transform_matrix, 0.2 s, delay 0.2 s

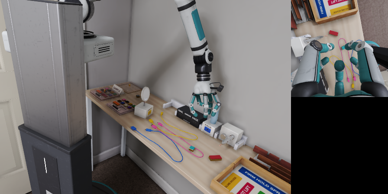R 288 -530 203, -21 -27 -94, -1 96 -28, 49, tips 0 -36 147, 34 -11 147, 24 33 146, 12 -17 93, -39 -12 146. Base. Camera -567 -613 625, 83 38 -42, 45 -89 9
matrix: -0.977 -0.008 -0.212 0.288 0.051 0.961 -0.272 -0.530 0.205 -0.277 -0.939 0.203; gripper: 0.049; thumb: 0.000 -0.036 0.147; index: 0.034 -0.011 0.147; middle: 0.024 0.033 0.146; ring: 0.012 -0.017 0.093; little: -0.039 -0.012 0.146
base: 0.000 0.000 0.000

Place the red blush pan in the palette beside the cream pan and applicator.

matrix: -0.957 0.161 -0.240 0.267 0.216 0.951 -0.223 -0.593 0.192 -0.266 -0.945 0.149; gripper: 0.050; ring: 0.012 -0.017 0.094
